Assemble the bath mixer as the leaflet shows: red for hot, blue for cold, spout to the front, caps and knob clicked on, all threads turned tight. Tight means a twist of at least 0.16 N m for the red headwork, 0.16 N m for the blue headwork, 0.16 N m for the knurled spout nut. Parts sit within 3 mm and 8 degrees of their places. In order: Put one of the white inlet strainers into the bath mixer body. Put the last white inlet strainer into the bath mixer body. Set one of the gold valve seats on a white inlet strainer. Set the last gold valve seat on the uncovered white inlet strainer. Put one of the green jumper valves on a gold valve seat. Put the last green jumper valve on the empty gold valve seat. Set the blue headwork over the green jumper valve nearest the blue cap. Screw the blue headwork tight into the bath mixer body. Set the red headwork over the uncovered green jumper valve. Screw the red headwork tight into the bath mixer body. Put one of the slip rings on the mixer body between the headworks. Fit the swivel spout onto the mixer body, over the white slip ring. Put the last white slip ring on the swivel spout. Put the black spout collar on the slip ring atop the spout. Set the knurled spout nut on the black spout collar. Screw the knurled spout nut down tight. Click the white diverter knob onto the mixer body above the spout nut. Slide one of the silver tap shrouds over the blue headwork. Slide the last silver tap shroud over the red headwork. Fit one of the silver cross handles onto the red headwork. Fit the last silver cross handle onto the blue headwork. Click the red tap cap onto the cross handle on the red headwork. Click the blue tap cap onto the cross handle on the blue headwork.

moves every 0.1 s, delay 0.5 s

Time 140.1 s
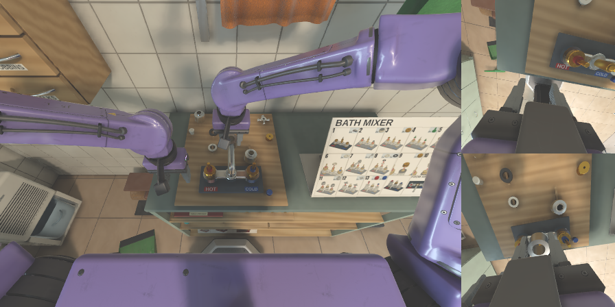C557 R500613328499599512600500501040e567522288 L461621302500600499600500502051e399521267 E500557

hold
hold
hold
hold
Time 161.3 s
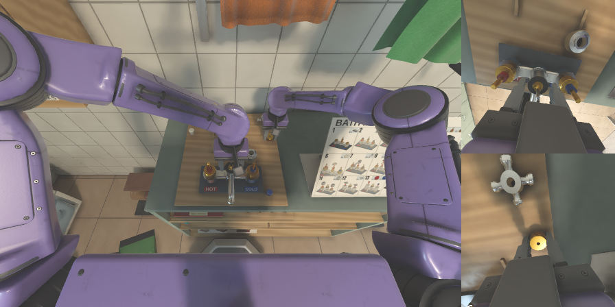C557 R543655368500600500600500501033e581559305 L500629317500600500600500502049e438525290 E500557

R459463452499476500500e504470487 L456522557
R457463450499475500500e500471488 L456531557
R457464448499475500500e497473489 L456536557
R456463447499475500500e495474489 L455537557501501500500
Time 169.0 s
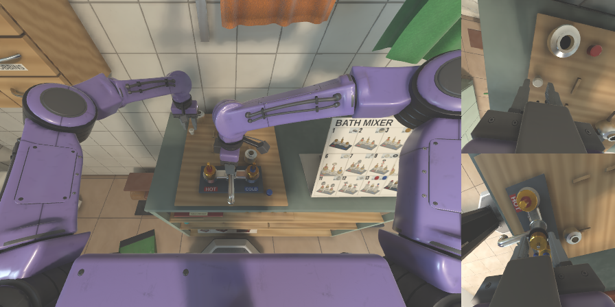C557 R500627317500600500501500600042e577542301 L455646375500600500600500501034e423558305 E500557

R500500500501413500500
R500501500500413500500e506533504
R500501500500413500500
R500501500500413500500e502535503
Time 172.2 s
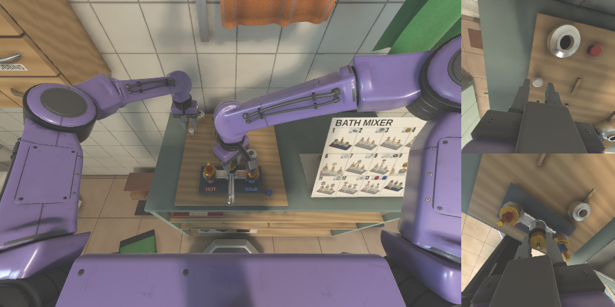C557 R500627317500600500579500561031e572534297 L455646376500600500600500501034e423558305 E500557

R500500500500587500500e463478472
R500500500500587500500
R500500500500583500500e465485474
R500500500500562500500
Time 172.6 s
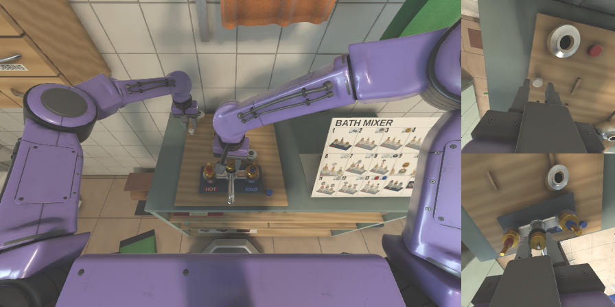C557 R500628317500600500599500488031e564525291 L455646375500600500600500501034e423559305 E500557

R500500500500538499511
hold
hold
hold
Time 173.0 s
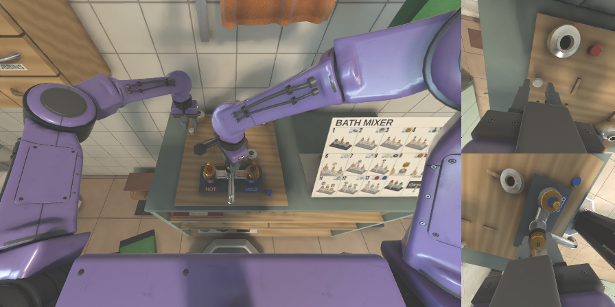C557 R500627317500600500543500410031e554517283 L455646375500600500600500501034e423558305 E500557

hold
hold
R500500500500475500500
R500500500500450500500e524508517
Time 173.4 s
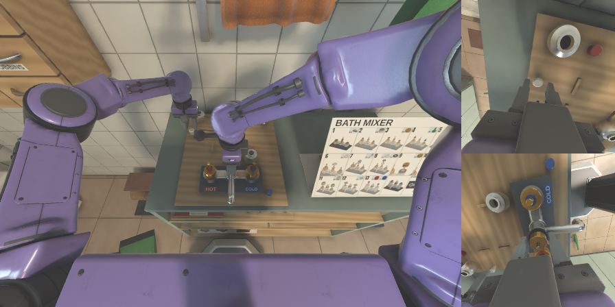C557 R500628317500600500501500400042e547515278 L455646376500600500600500501034e423558305 E500557

R500500500500428500500
R501499500500418501500
R501500500500415501500e538521528
R500499500500414500500
R500500500500414500500e536528528
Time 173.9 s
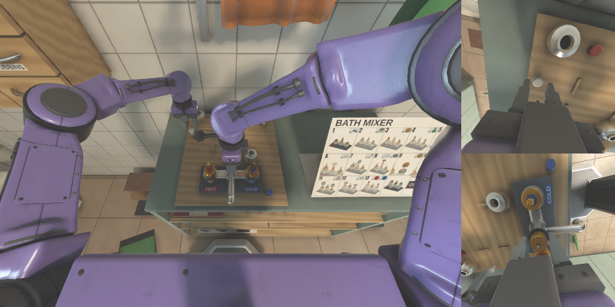C557 R500628317500600500509500400042e547515278 L455646376500600500600500501034e423558305 E500557

R500500501500414500500
R500500501500414500500e533533526
R500500501500413500500
R500500501500413500500e528535521
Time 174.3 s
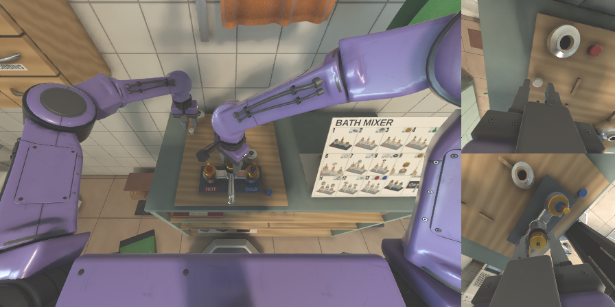C557 R500627317500600500579500439042e556519285 L455646375500600500600500501034e423558305 E500557

R500500501500413500500
R500500500500414500500e523536517
R500500500500414500500
R500500500500414500500e518537514
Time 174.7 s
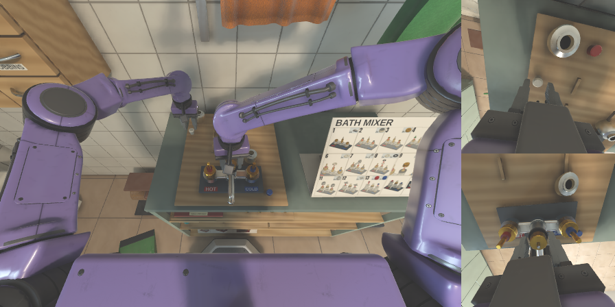C557 R500627317500600500597500523042e567527293 L455646375500600500600500501034e423558305 E500557

R501500500500413500500
R501500500500413500500
R500500500500413500500e512534509
R500500500500414500500
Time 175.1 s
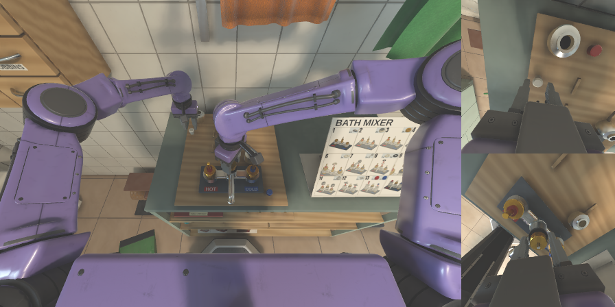C557 R500627317500600500543500590042e574537299 L455646375500600500600500501034e423558305 E500557

R500500500500414500500e509535507
R500500501500414500500
R500501500500413500500e506534505
R500500500500413500500
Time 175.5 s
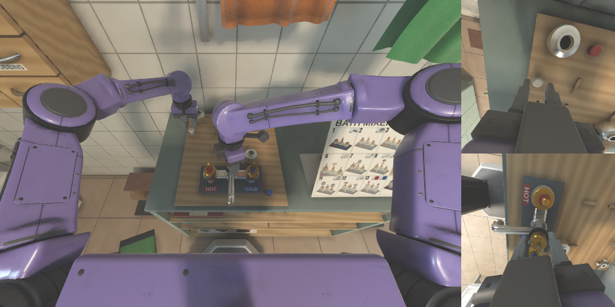C557 R500627317500600500457500590042e579548303 L455646375500600500600500501034e423558305 E500557

R500501500500413500500e506533503
R500500500500413500500
R500501500500413500500e502534502
R500500500500413500500
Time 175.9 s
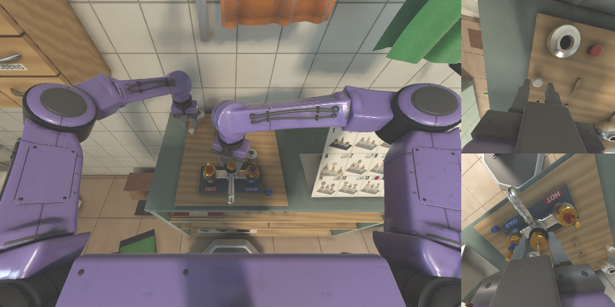C557 R500627317500600500403500524042e582557305 L455646375500600500600500501034e423558305 E500557

R500500500500421500482e501531500
R500500500500463500500
R500500500500511500500e501498500
R500500500500553500500
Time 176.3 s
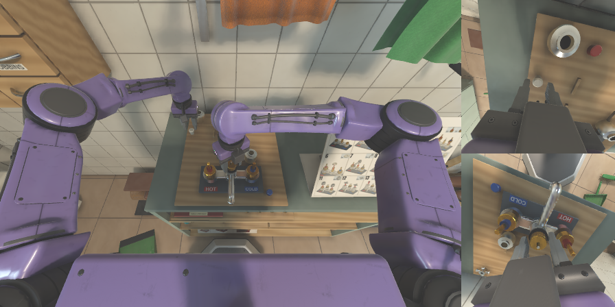C557 R500627317500600500414500449042e583567306 L455646376500600500600500501034e423558305 E500557

R500500500500575500500e501473499
R500500500500583500500
R500500500500586500500e499470498
R500500500500587500500
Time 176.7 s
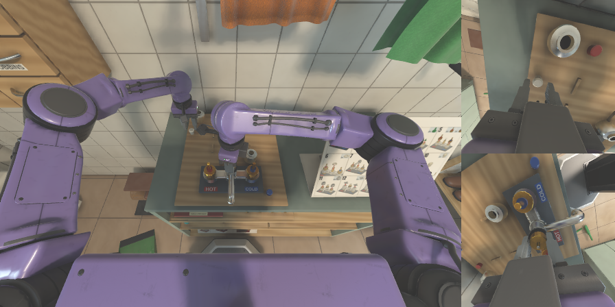C557 R500627317500600500478500403033e584575306 L455646375500600500600500501034e423558305 E500557

R500500500500587500500e497471497
R500500500500587500500
R500500500500587500500e495470495
R500500500500587500500
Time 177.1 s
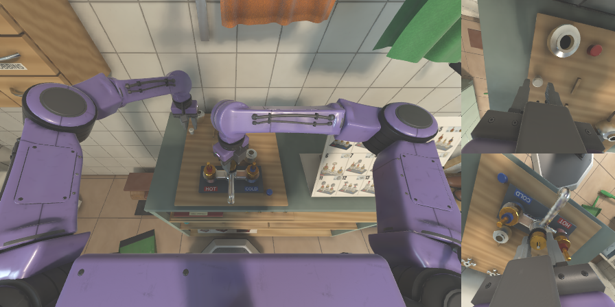C557 R500627317500600500420500440034e583568306 L455645376500600500600500501034e423558305 E500557

R500500500500587500500e492468493
R500500500500587500500
R500500500500587500500e488467491
R500500500500587500500
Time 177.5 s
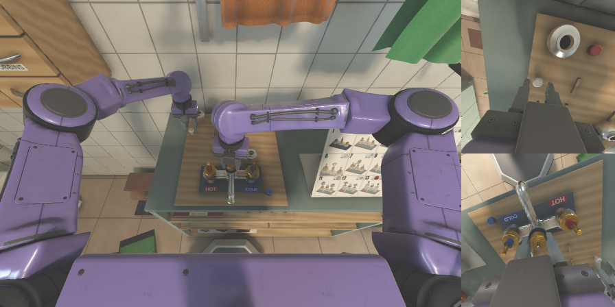C557 R500628317500600500403500525034e582560305 L455646376500600500600500501034e423558305 E500557

R500500500500587500500e485467488
R500500500500587500500
R500500500500587500500e480467485
R500500500500587500500
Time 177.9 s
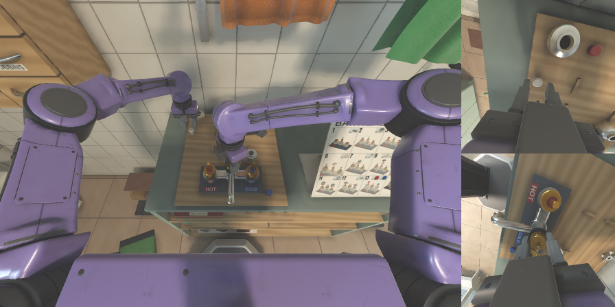C557 R500628317500600500459500591034e580550303 L455646376500600500600500501034e423559305 E500557

R500500500500587500500e476468482
R500500500500587500500
R500500500500587500500e471470479
R500500500500587500500
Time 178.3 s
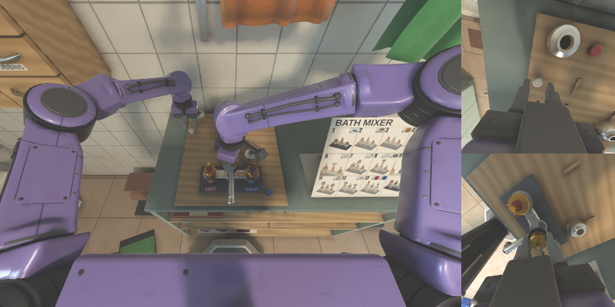C557 R500628317500600500545500589034e576540300 L455646376500600500600500501034e423558305 E500557

R500500500500587500500e467473476
R500500500500587500500
R500500500500587500500
R500500500500587499500e462480472
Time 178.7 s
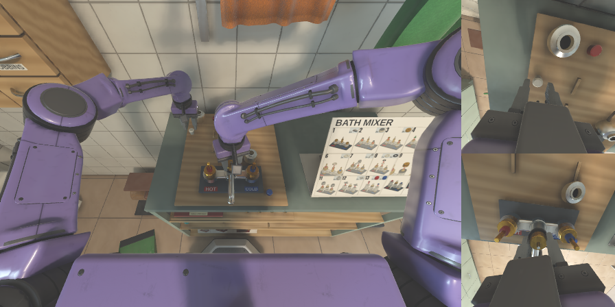C557 R500628317500600500598500521034e569530295 L455646375500600500600500501034e423558305 E500557

R500500500500583499500
R500500500500562499500
R500500500500538500510
R500500500500517500508
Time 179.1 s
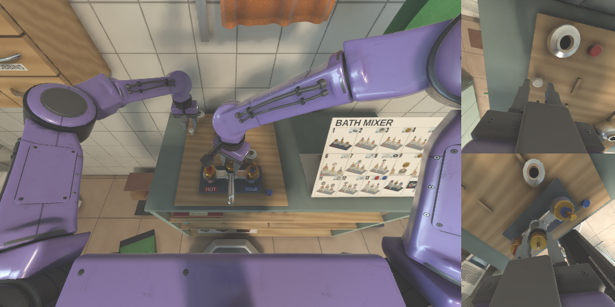C557 R500628317500600500578500437034e560521287 L455646375500600500600500501034e423558305 E500557

hold
hold
hold
hold
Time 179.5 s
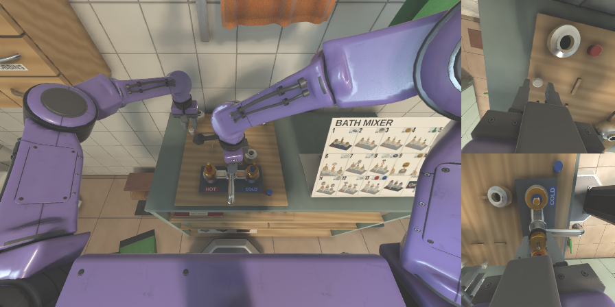C557 R500628317500600500510500400034e549516279 L455646375500600500600500501034e423558305 E500557

R500500500500475500500
R500500500500450500500e523509517
R500500500500428500500
R501500500500418500500e538518528
R501500500500415500500
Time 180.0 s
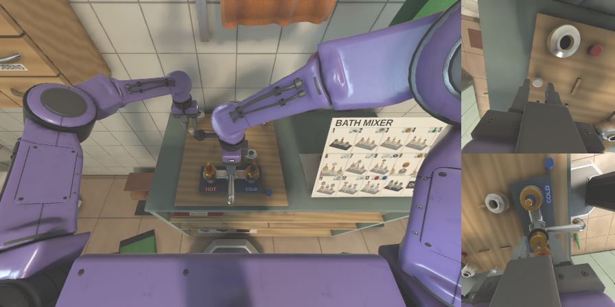C557 R500628317500600500500500400042e547515278 L455646375500600500600500501034e423558305 E500557

R500500500500414500500e538525529
R500500500500414500500
R500500501500414500500e534531526
R500500501500414500500
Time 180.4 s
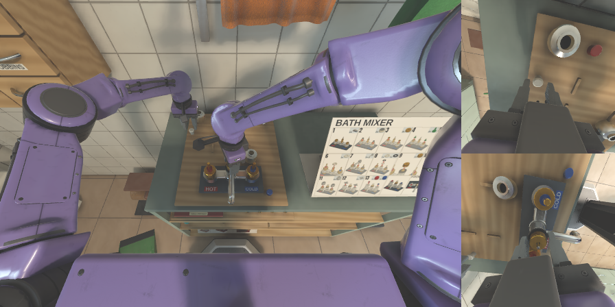C557 R500628317500600500545500411042e552517281 L455646376500600500600500501034e423558305 E500557

R500500501500413500500e530534522
R500500501500413500500
R500500500500413500500e525535518
R500500500500414500500
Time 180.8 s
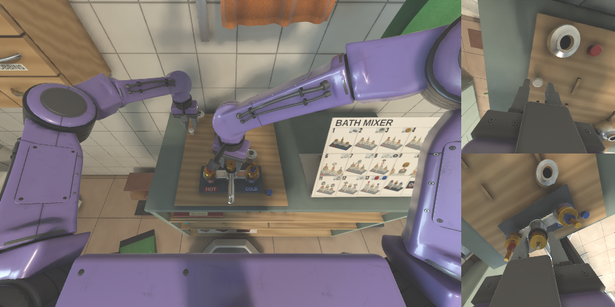C557 R500628317500600500598500479042e562523290 L455646376500600500600500501034e423558305 E500557

R500500500500414500500e520536515
R500500500500414500500
R501500500500413500500e516536512
R501500501500413500500
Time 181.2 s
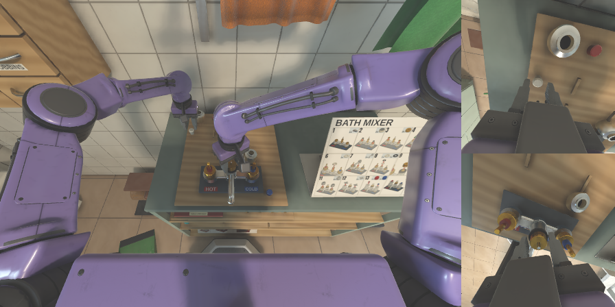C557 R500628317500600500578500563042e571533297 L455646375500600500600500501034e423558305 E500557

R500500500500413500500e513535509
R500500500500413500500
R500500500500413500500e508536507
R500500500500414500500
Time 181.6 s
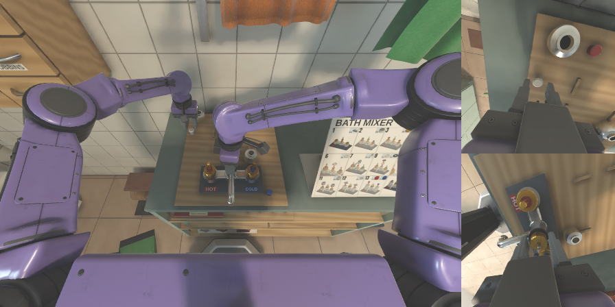C557 R500628317500600500501500600042e577543301 L455646375500600500600500501034e423558305 E500557

R500500500500414500500e508533504
R500500500500414500500
R500500500500413500500e504534503
R500500500500413500500
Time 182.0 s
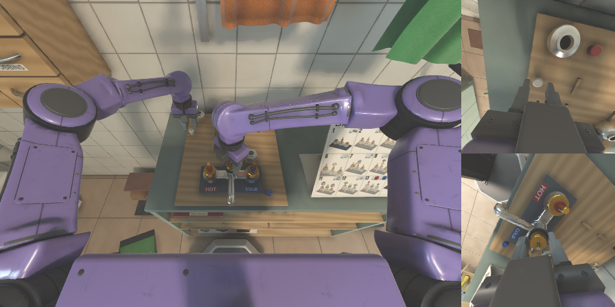C557 R500628317500600500422500563042e581553304 L455646375500600500600500501034e423559305 E500557

R500500500500413500500
R500501500500413500500e502533500
R500501500500421500483
R500501500500463500500
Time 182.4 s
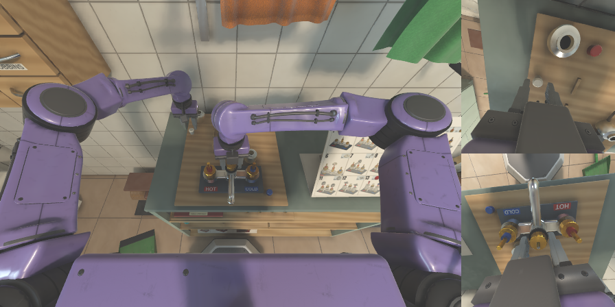C557 R500627317500600500402500480042e583563306 L455646375500600500600500501034e423558305 E500557

R500500500500511500500e501497500
R500501500500553500500
R500501500500575500500e499475500
R500501500500583500492
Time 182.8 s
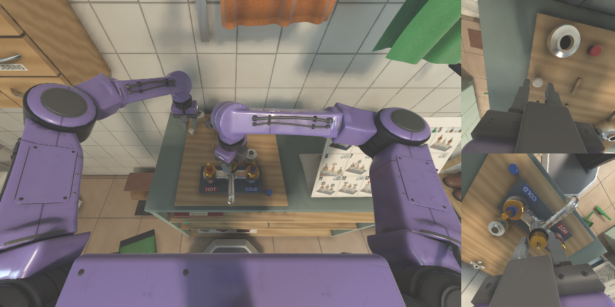C557 R500628317500600500455500411042e583572306 L455646375500600500600500501034e423559305 E500557

R500501500500586500500e499469498
R500501500500586500500e499469497
R500501500500587500500
R500501500500587500500e495469496
